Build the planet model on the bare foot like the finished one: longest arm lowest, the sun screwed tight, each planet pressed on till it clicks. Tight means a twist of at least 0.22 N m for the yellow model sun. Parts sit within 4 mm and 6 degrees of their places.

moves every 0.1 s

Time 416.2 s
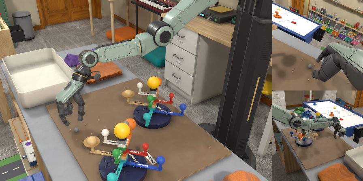C532 R436682483514597478416500446020t519529648i520584650m508553589r487548580e527613553

R507514488t500499501i500498500r500500501
R505512492t500498500r500500501
R503510496t500508498i501491498m500500498r500500499
R502506499t500501500i500499500m500500501r500500499
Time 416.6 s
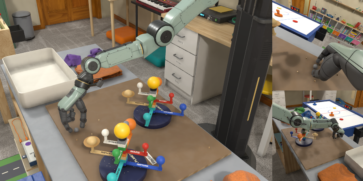C532 R438687479514597478416500446015t520532648i521579650m508553589r487548580e527612550

Rm500500501
R500500500i499505501r500500501
hold
hold
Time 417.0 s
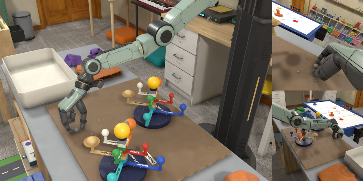C532 R438688479514597478416500446016t519531649i520581650m508553590r487548580e527612550

Rt500502500i500498500
Rt500505500i500495500
Rt500509500i501492500
Rt500510500i501495500
Rt500504500i501495500
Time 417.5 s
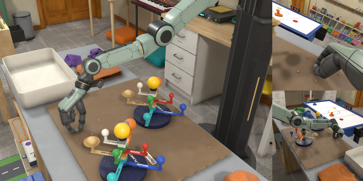C532 R438688479514597478416500446007t520538649i521575650m508553590r487548580e527612550

Rt500499500i500498500
Rt500503498i500494498m500500498r500500498
Rt501508497i501491497m500499496r500500496
R500499500
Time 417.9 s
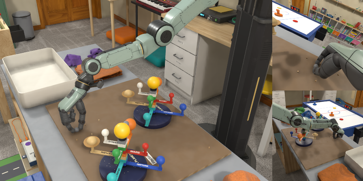C532 R438688479514597478416500446004t519539648i521572650m508553588r487548578e527612550

R500494500t501509498m500500496r500500496
R500488500m500500496r500500497
R500484500m500500496r500500497
R500484500m500500496r500501497
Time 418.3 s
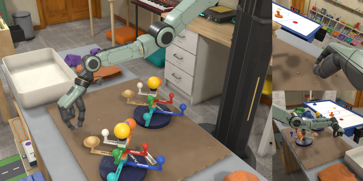C532 R438683479514597478416500446004t519539648i521572650m508552583r487548573e528614551

R500491500
Rt502508498m500500496r500501497
hold
R500499500m500501497r500501497
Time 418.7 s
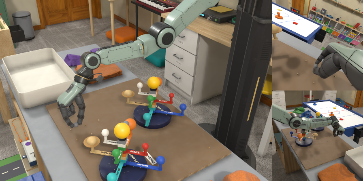C532 R438681479514597478416500446004t519539648i521572650m508553578r487550570e528615551

hold
hold
R506496505500501500500m500501499r500501499
R513491509500503500500
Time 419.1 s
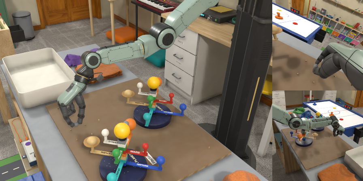C532 R438680479514597478415500447004t519539648i521572650m508554576r487551568e530617552

R517487512500503500500
R519485514500503500500
R520485515500504499500
R520485515500504499500
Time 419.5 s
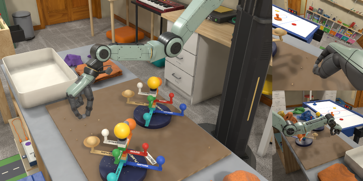C532 R446675485512597477413499451005t519539648i521572650m508554576r487551567e540629557

R523483517500504499500
R527480520500505499500
R529478522500506499500
R531476523501506499500
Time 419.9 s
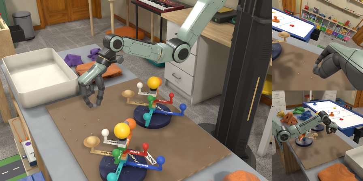C532 R457666493510596476409499458005t519539648i521572650m508554576r487551567e550639563

R534474525501506499500
R537473526500507499500
R540473527501507499500
R545474526501508499500
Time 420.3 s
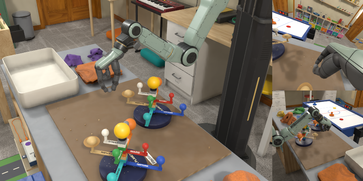C532 R474653506507597475405499470005t519539648i521572650m508554576r487551567e561646568

R550476523500509499500
R554481519501509498500
R557486514501508498500
R558492509501508499500
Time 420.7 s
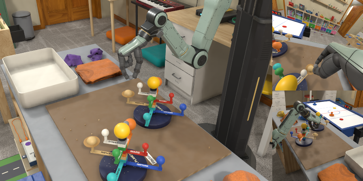C532 R498644515503596474401499484005t519539648i521572650m508554576r487551567e575652572

R558497505501508499500
R551501501500507498500
R537502499500505498500
R522502498501503499500
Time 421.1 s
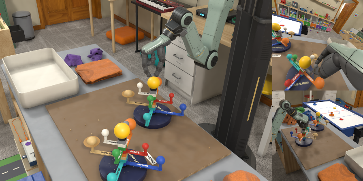C532 R519644516500596473400499495005t519539648i521572650m508554576r487551567e589655577

R509502498
hold
hold
hold
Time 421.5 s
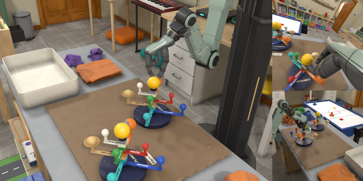C532 R521644516501597474400500496005t519539648i521572650m508554576r487551567e590655577

R500502500
R501505499
R501505499
R500504500
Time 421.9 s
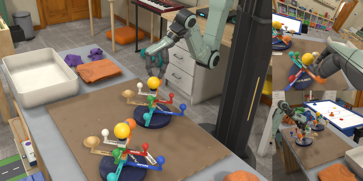C532 R521646516501597474400500496005t519539648i521572650m508554576r487551567e591655578

R500504501
R500504500
R500502500
hold
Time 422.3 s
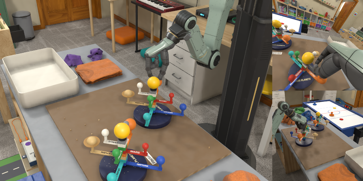C532 R521647516501597474400500496005t519539648i521572650m508554576r487551567e591656579

hold
R500501500t503515496i502487496m500499501r500500501
R500503500t504523492i504478492
R500504500t504525491i504476491
R500504500t504525491
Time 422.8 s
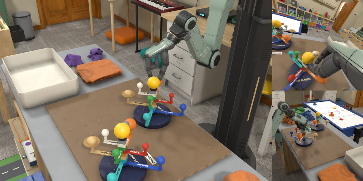C532 R521648516501597474400500496003t520541648i522572650m508553577r487551568e592656579

R500507500m500501499r500500499
R500510500
R500511500
R500513499
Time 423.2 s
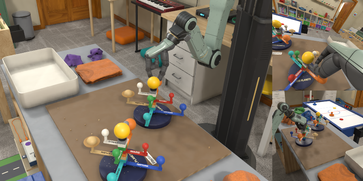C532 R521648516500596473400499496003t520541648i521572650m508554576r487551567e593656580

R500513499t502525491i505475490
hold
hold
hold
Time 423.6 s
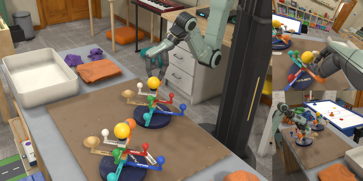C532 R521649516500596473400499496003t521541648i527572650m508554576r487551567e593656581

R500506497
R500500497
R499497498
R500496499
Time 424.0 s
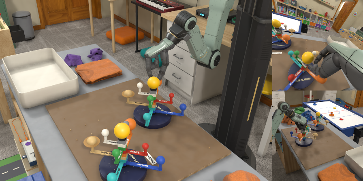C532 R521648516501597474400500496002t518542648i527571650m508554576r487551567e592656579

R500496499
hold
Rt507525491i498476490
hold
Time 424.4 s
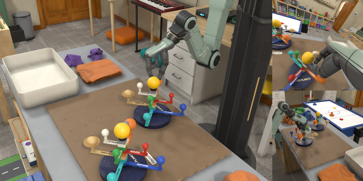C532 R521647516501597474400500496001t515542648i525570650m508554576r487551567e591656579

Rt507519494i500481493
Rt504507498i504492498
Rt501500500i505500500
hold
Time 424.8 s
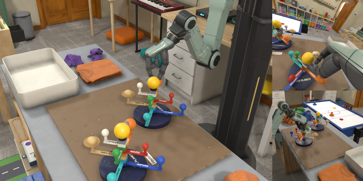C532 R521647516501597474400500496003t516541648i525571650m508554576r487551567e591656579

Rt500500499i502500500
Rt500499500i501501500
Rt500497500i501503500
Rt501493501i498507500m500499504r500499503
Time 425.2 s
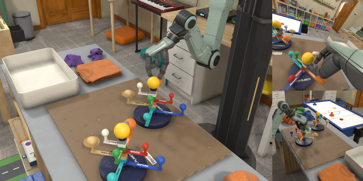C532 R521647516501597474400500496006t516538648i527573650m508554576r487551567e591656579

Rt502492500i496508500m500498508r500497507
Rt503494500i496506500m500498509r500498509
Ri496503500m500500508r500499507
Ri497501500m500500506r500500505
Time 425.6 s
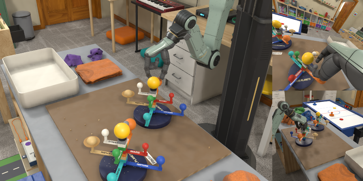C532 R521647516501597474400500496016t519531648i522581650m508552587r487549577e591656579

R500498500i498501500
R500490502t501500501r500500502
R497482505
R482481511
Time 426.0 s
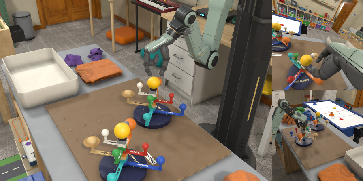C532 R520642517501597474400500496016t519531649i521581650m508552589r487549580e589655576

R465483517
R454489519
R451494517
R460497513
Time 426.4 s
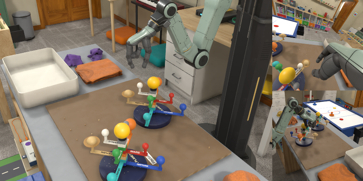C532 R500637525502597474400501496016t520531649i521581650m508552589r487549580e575652573

R474498509
R488499504
R497500501
hold
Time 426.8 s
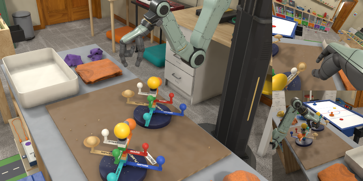C532 R495637527501597474400500496016t520531649i521581650m508552589r487549580e571650573

hold
hold
hold
hold
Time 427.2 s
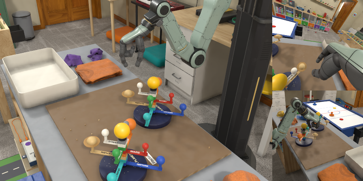C532 R495637527501597474400500496016t520531649i521581650m508552589r487549580e571650573

hold
hold
hold
hold
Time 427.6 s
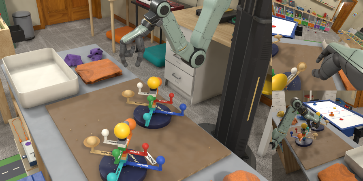C532 R495637527501597474400500496016t520531649i521581650m508552589r487549580e571650573

done
